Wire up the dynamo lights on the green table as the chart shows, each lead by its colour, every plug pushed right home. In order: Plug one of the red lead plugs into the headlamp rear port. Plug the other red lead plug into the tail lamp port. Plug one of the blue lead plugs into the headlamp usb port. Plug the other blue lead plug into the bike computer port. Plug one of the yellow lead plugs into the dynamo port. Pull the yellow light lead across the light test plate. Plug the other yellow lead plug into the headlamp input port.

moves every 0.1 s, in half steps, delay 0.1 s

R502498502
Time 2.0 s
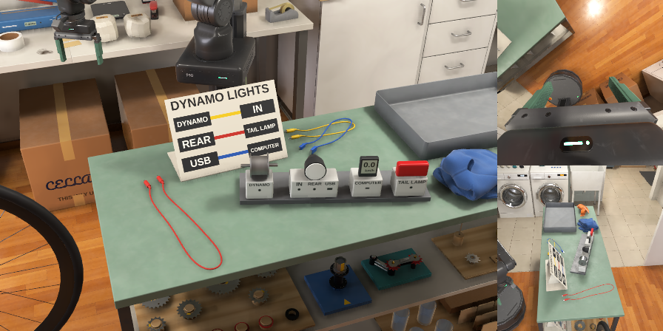C536 R368701664500600500402500519110e429608725

R502488500
R502472500
R504464503
R504466503
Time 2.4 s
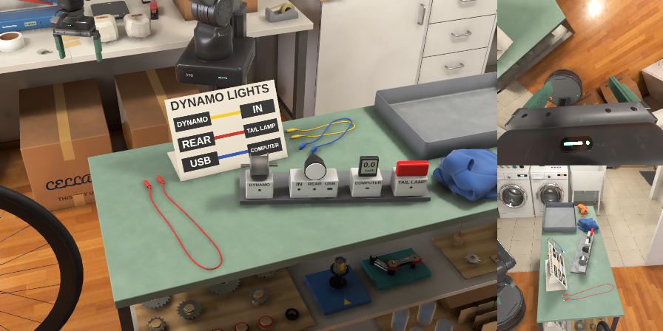C536 R368697664500600500402500519110e430608726

R502476502
hold
hold
hold
hold
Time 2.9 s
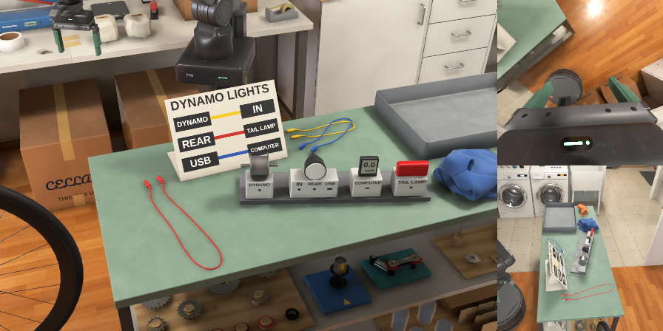C536 R367693664500600500402500519110e430607727

R504498503
R506496503
hold
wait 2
B501501501
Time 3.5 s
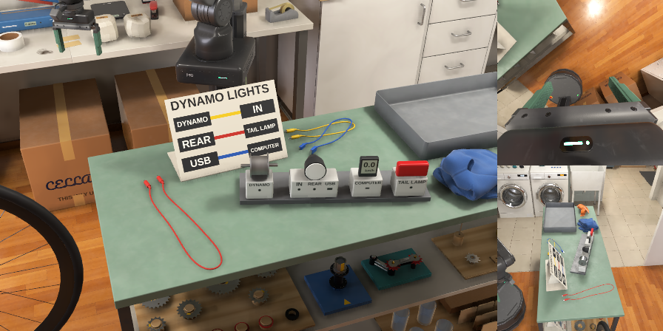C536 R368693665500600500402500519110e431607727

B506505509
B514512522
B523520536
B531528549
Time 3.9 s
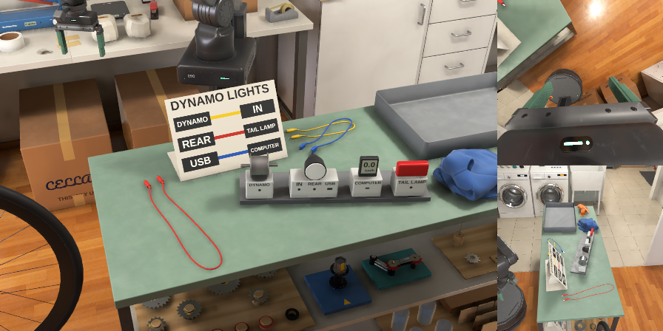C536 R373693659500600500401500516110e435607723

B537534559
B541538566
B543541570
B543541571
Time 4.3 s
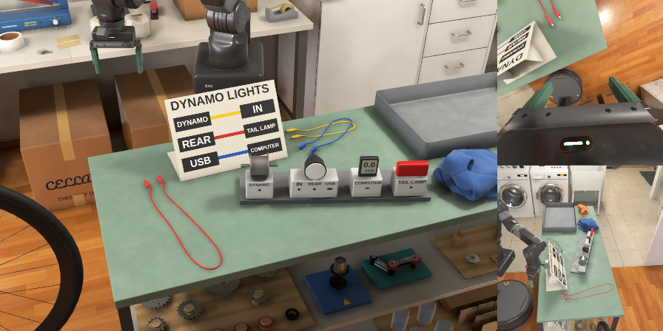C536 R410693627500600500400500498110e458607701

B542539568
B538535562
B533530553
B526524542
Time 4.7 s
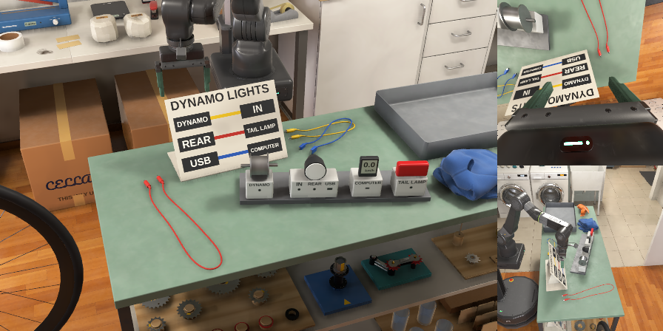C536 R459693598500600500403500477110e491607681

B518516528
B508507514
hold
hold
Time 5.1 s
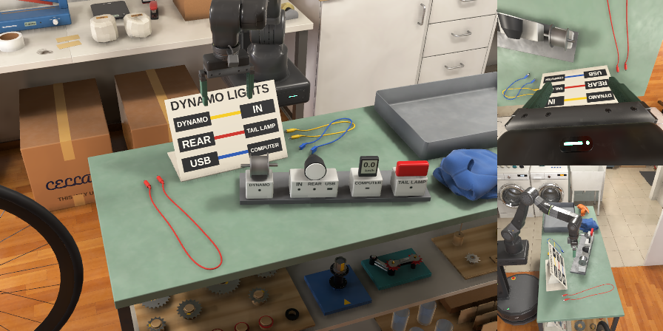C536 R483693589499600500405500468110e507607674

hold
hold
hold
hold
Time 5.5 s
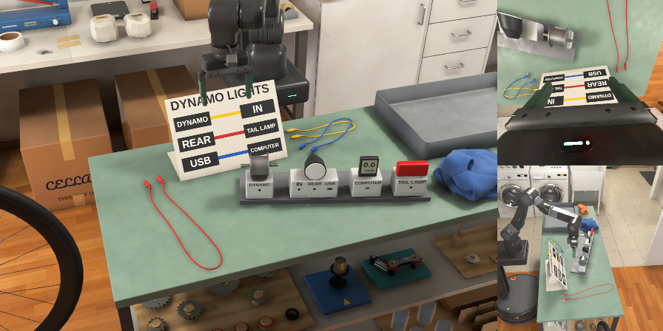C536 R482693589500600500405500468110e507607674

R476516504502498501489
R447536506506494502470
R421556508509490502500
R406566508507488503460
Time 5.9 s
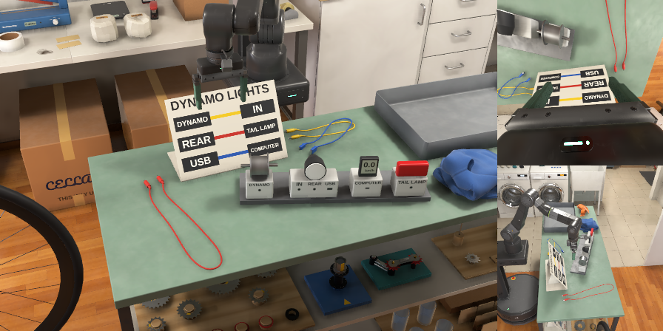C536 R476697589499600502406500467110e504609671

R400570509509488505463
R399570511509488505466
R397572509509488505500
R400572509509490508484
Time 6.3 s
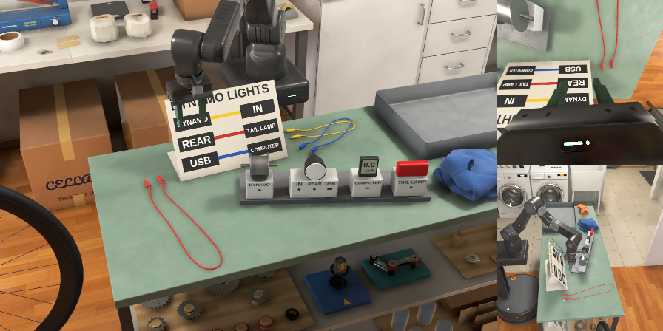C536 R454713590496599509409500458042e494618661

R408572508509490508500
R424572508508488506500
R454564506506490505500
R482550503505494504500
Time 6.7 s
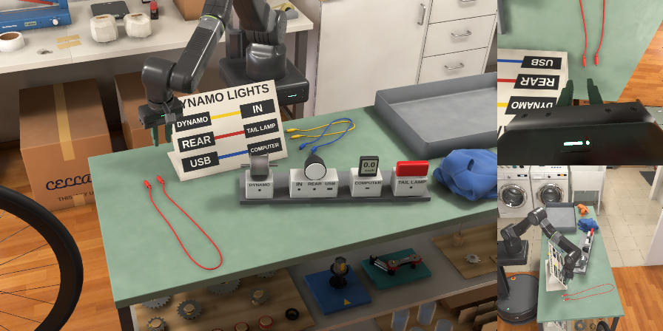C536 R434729591491598516413500450026e483630652

R496526502
R500506503
hold
hold
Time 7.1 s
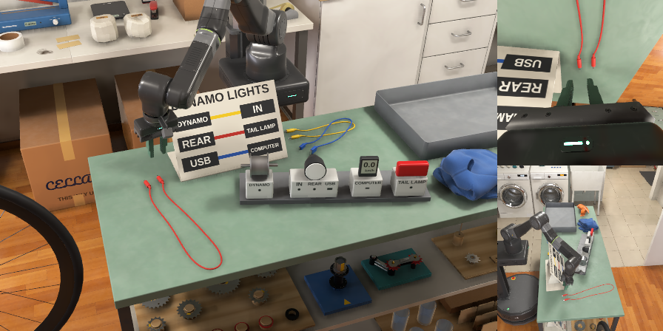C536 R431737592489598518415500448026e481634649

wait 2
R502498501
hold
R502496501
hold
R502498501
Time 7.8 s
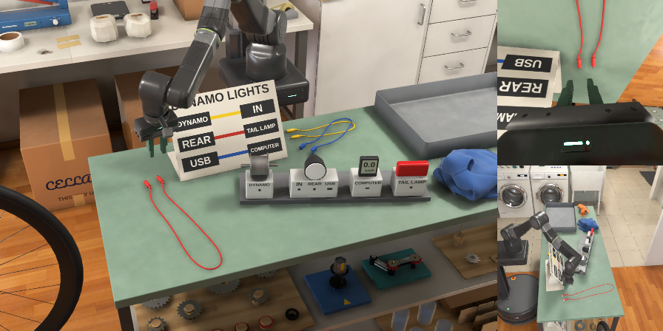C536 R431736591489598518415500448026e481634649

hold
R502512501
R502536504
R502558504
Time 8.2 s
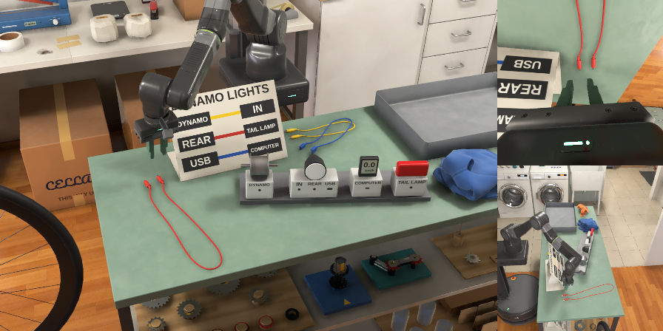C536 R431739591489598518415500448026e481635649

R502570501
R502570501
R503560503
R503548503
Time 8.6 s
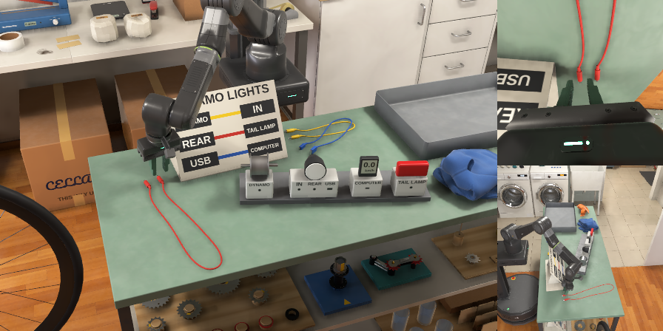C536 R432754591489598518415500448026e479642644

R502540501
R500528503
hold
hold
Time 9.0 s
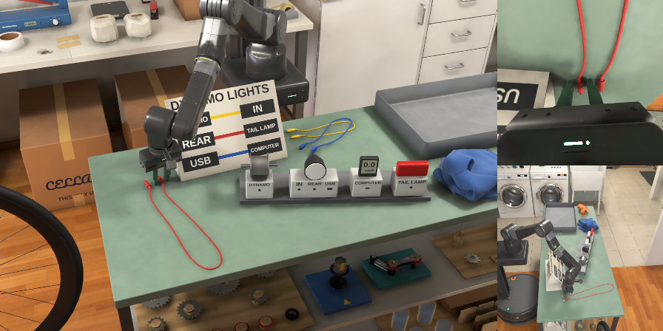C536 R432761591489598518415500448026e478647641

hold
R500500503500500500474
hold
hold
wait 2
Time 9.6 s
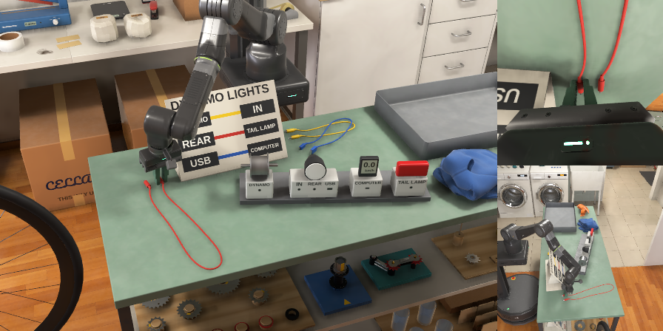C536 R432761591489598518415500448011e478647642

hold
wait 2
R507472498
R516444490500502500500
R537430471499506502500
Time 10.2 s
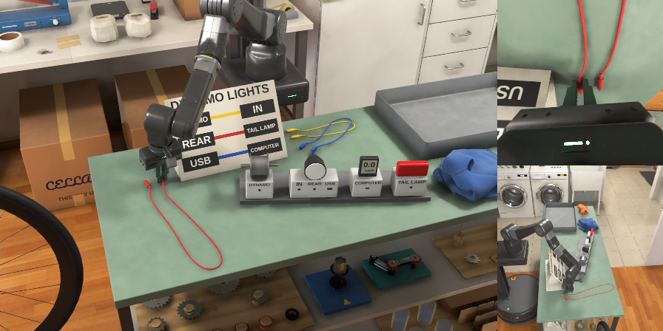C536 R432758590489598518414500448011e479646642

R556434453500510500500
R569440443500512500500
R572442440500512500500
R573442438500512500500
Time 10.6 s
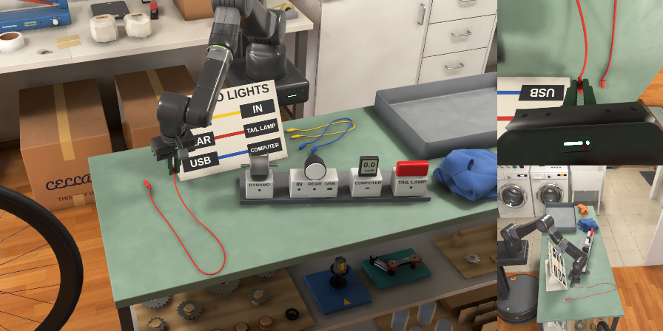C536 R445744580490598518411499455011e486642642

R573442438500514500500
R573442438500514500500
R573444441501512498500
R577450446501512498500
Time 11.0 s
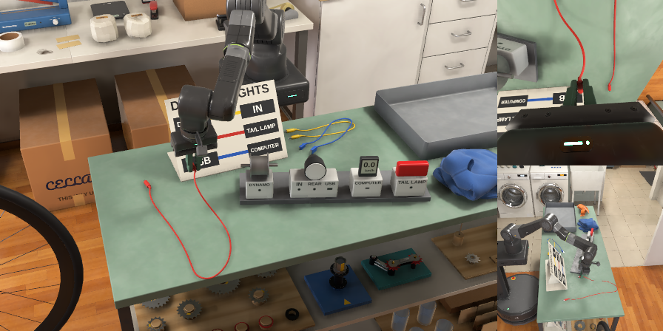C536 R462731566492598520407499464011e495645638

R581456455500512500500
R587462465500512500500
R593470475500514500500
R597478486500514500500
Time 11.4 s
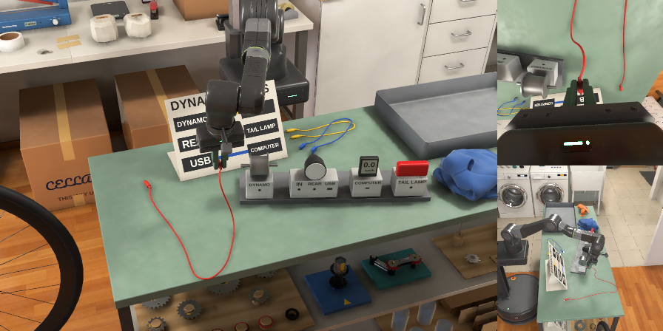C536 R480722556494598521404500473011e504651633

R602486495500512500500
R608492503500512500500
R610496507500512500500
R611496510498514499500
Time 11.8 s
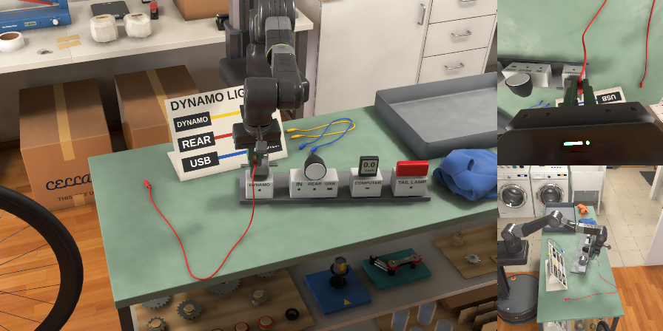C536 R503720555495597522401499483011e516651633

R612498511500514497500
R611498513501512498500
R606500512500512500500
R588498509500510500500
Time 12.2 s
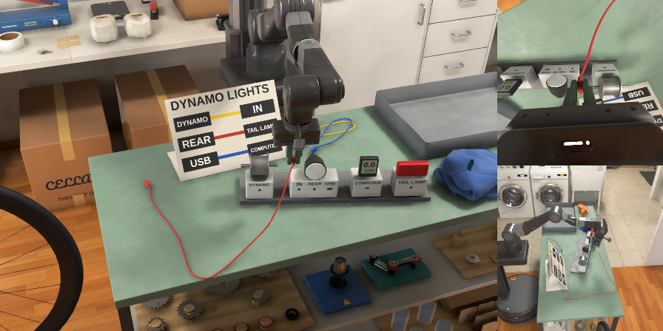C536 R528720557498597522400500493011e527649636

R563498508500508500500
R532498505
R510498503
hold
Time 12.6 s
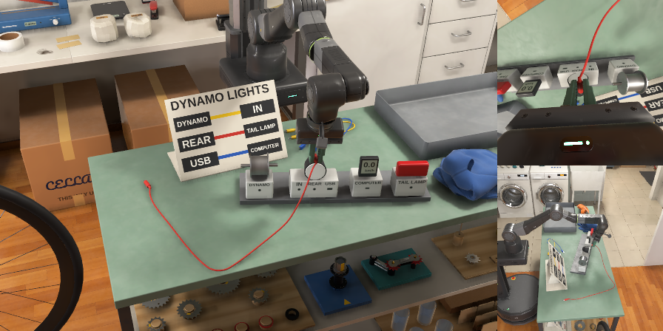C536 R539720558499597522400499498011e534649637

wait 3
R497500503
hold
R499498502
hold
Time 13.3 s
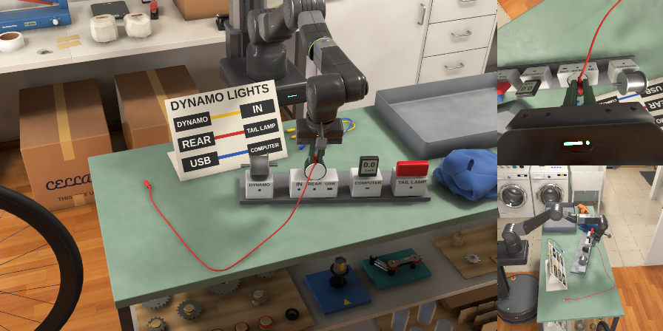C536 R539720558499597522400499498011e534649637

hold
R506524499503500500500
R513552497504500498500
R513570497504500498500
R504570501
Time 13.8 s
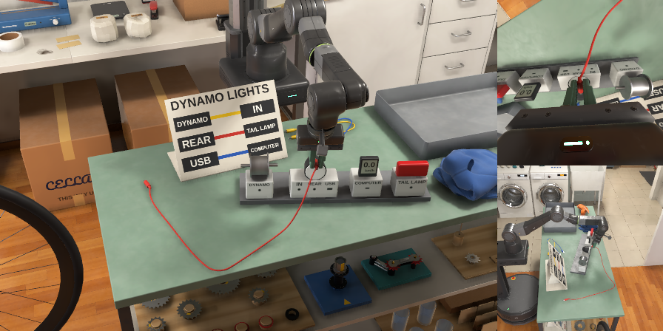C536 R540726558499597524400500498011e535653635

R500568503
R500566503
R502560501
R500552503
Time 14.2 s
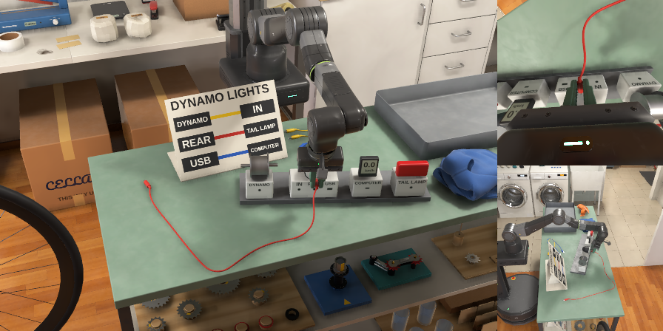C536 R541741557500597525400500498011e536660632

R500534503
R499518504
R499508507
R500502510
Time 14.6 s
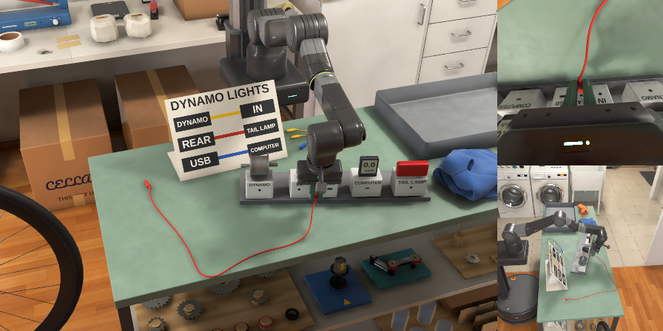C536 R541750558500597525400500498011e536663631

R500500513
R501498514
R500498516
R499498517
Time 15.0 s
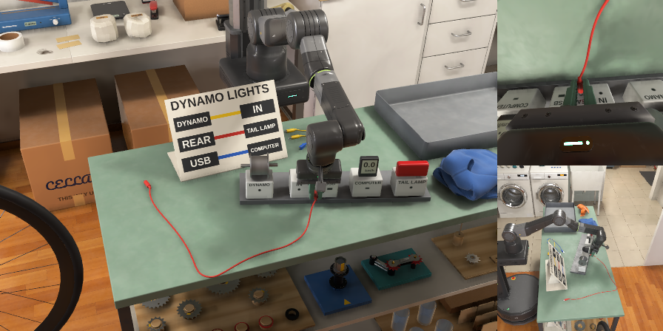C536 R541751560500597525400500498011e536660632

R501498518
R499498520
R499498520
hold
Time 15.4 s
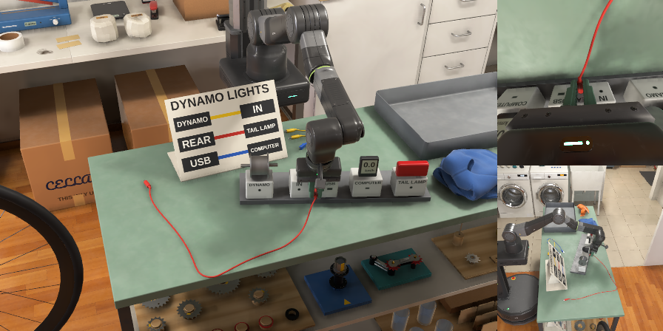C536 R541751561500597523400501498011e536657633

R499498507504500501500
R499500504
R500498503
R499498502
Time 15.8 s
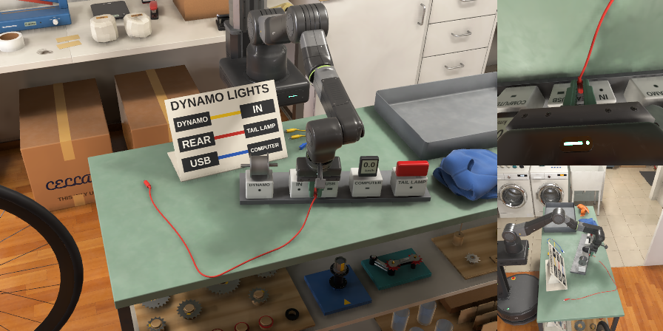C536 R541751562500597524400500498011e536657633

hold
hold
R499498502500500500515
hold
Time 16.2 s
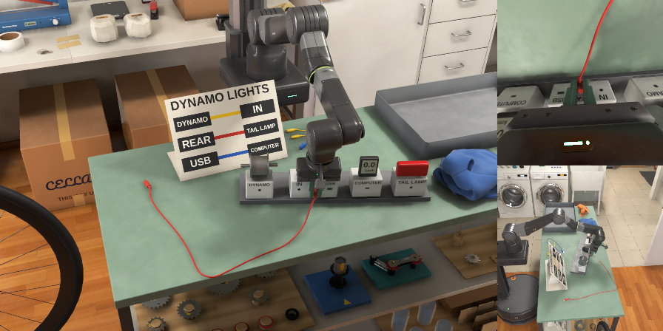C536 R541751562500597525400500498011e536658633

hold
hold
R502482501
R501452498499498502500
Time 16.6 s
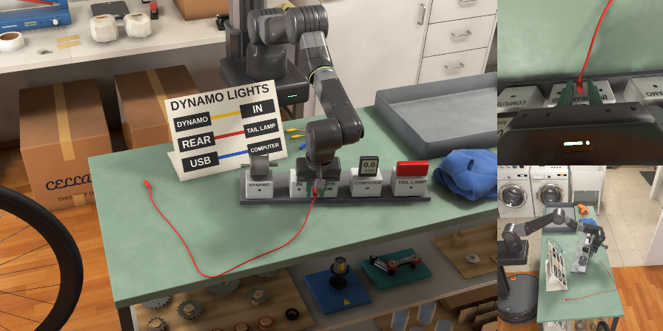C536 R541750562500597525400500498026e536658633

R500420497497496500500
R499394494497494500500
R493386497496494499500
R482398501496494499500
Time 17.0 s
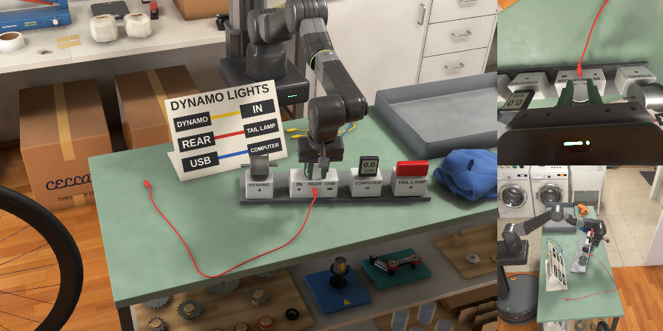C536 R541731560499597523400500495026e536651636

R455426508494492501500
R426462515493490499500
R404488523493488499500
R388506527491486498500
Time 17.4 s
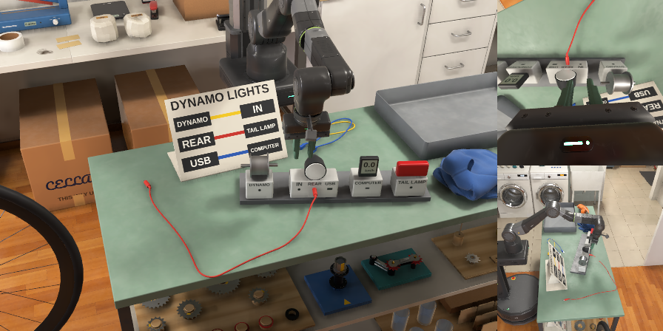C536 R528718562498598518401500488026e530640641

R382516528490486500500
R381518530490486500500
R382518531491486498500
R381516532491488498500
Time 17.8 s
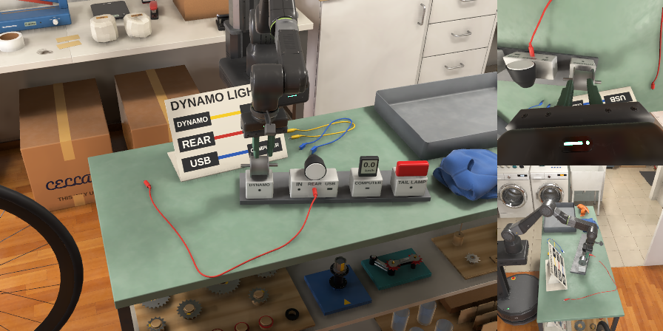C536 R502722568498599511403501477026e517631646

R382518531490488500500
R382516531490486500500
R382516531491486498500
R384516529491486498500
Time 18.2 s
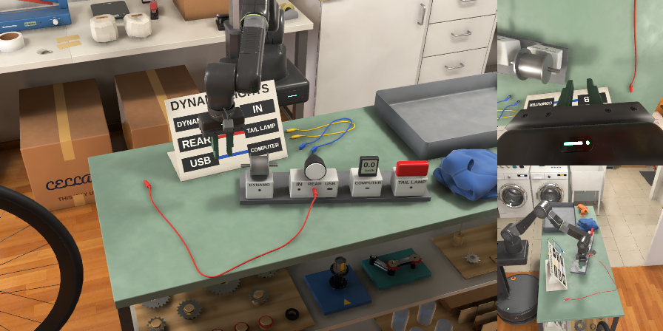C536 R476726574499600504406500467026e504627650

R384518529490486497500
R382518531490486497500
R382516531491488498500
R385516530493488497500
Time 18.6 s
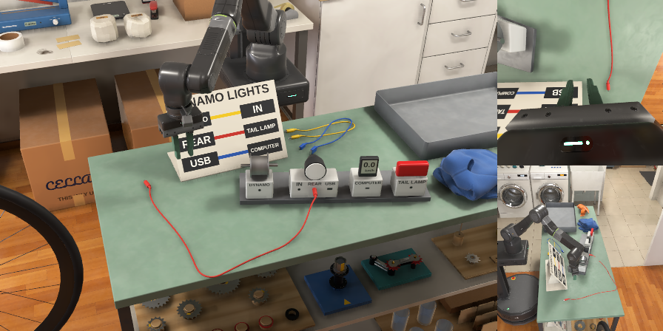C536 R449731580502600497410501457026e489627653

R391520530493486497500
R402526526493486497500
R430536520493490497500
R466542511494492498500
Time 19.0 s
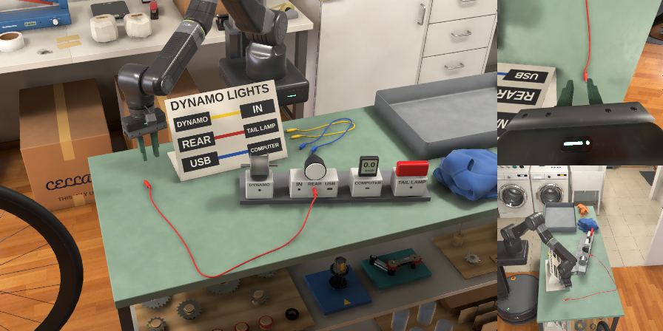C536 R426736585506599492414501448026e474632654

R491532505
R500512503497498500500
R502500501
hold
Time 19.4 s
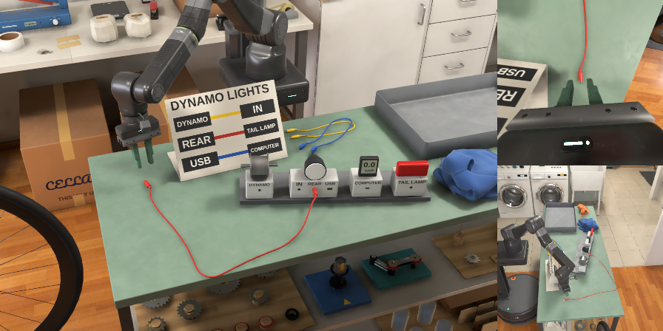C536 R423742586508599489416501446026e470636653

hold
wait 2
R503496503
hold
R503498503
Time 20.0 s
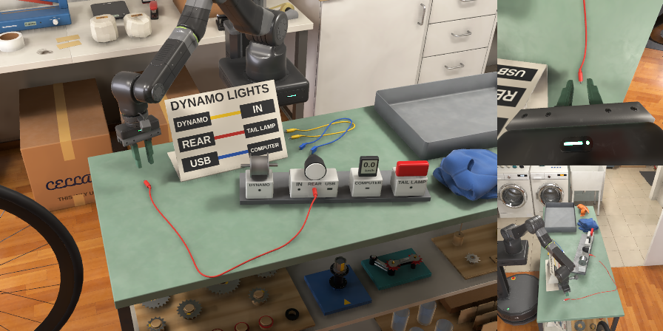C536 R423742586508599489416500446026e470636653

hold
hold
R500528503500502500500
R500558503500504500500
R502568501
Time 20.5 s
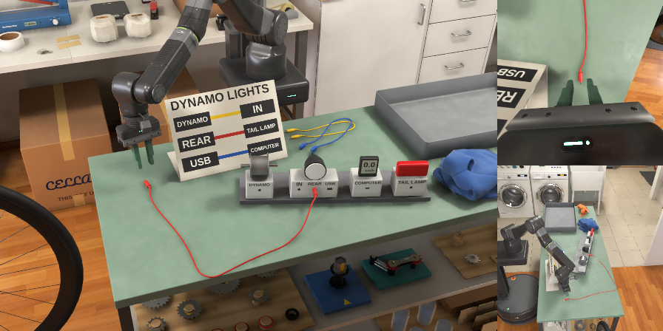C536 R423745586507599489416500446026e470637652

R502562501499502502500
R500552503
R500540503
R500522503
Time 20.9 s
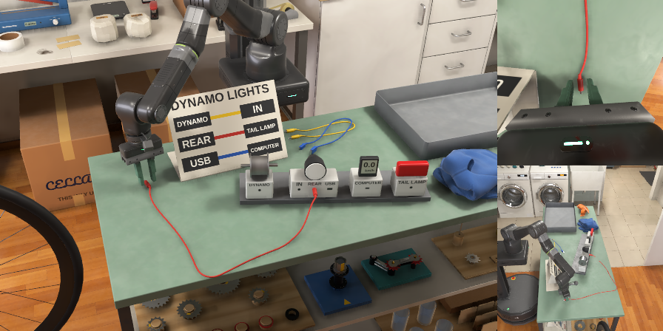C536 R423759585507599489415500447026e468644648

hold
hold
R500500503500500500474
hold
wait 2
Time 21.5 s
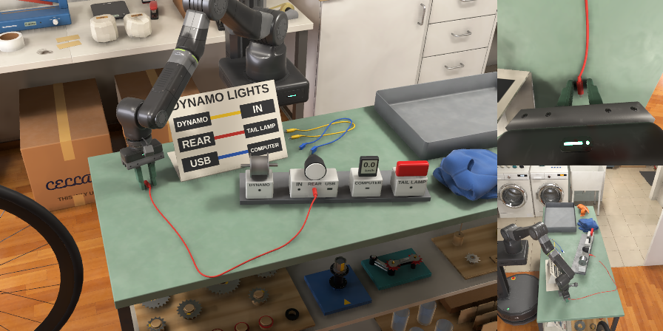C536 R423762586507599489415500448025e467646647

hold
hold
hold
hold
R507474498
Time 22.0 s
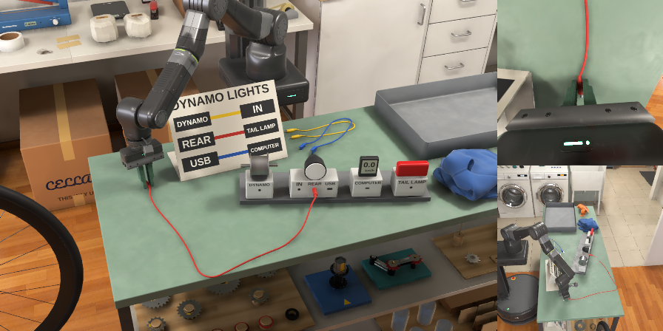C536 R423762586507599489415500448011e467646647

R518448491500502500500
R543442476500506500500
R567454459500506500500
R581462447500506500500
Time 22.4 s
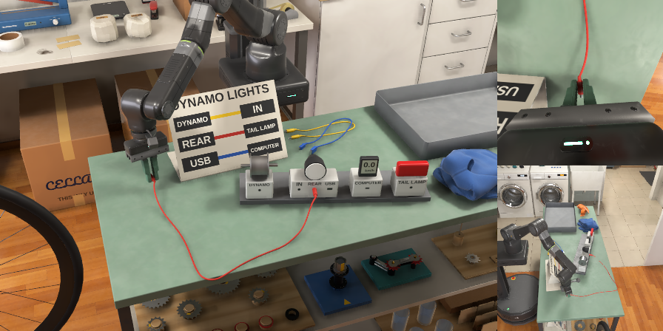C536 R430752581507599489413500450011e471641648

R587464444500508500500
R587464444498510499500
R587466444498510499500
R585466443500508500500
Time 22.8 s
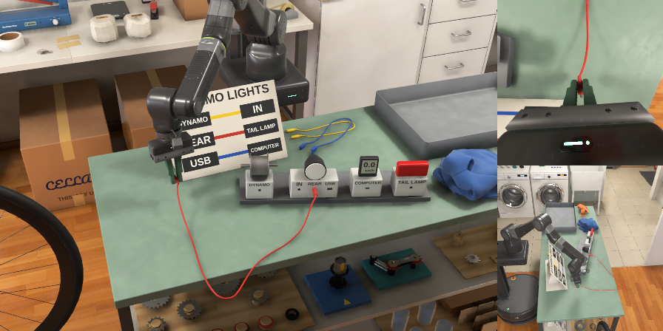C536 R449745569506599488410500456011e483638645

R587466444500508500500
R587468450498508499500
R589470454498508499500
R591474461498508499500
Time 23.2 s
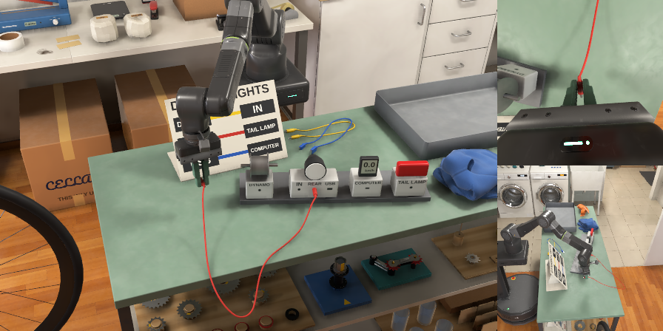C536 R468738557505599488408500462011e494639642

R596480470498508499500
R599482480497508500500
R601486487499508502500
R603492496500508500500
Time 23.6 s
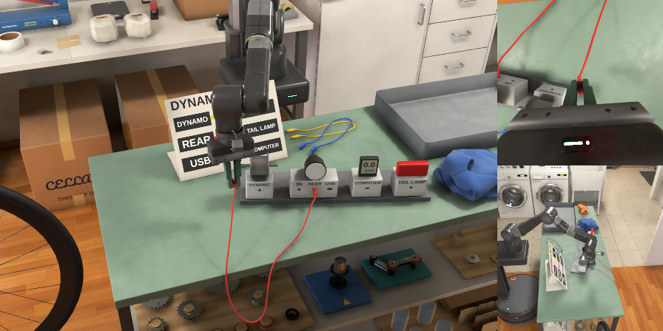C536 R489734550504599486405500468011e506638641

R606496503500508497500
R606496506498508499500
R607498507500508500500
R609498509500508500500
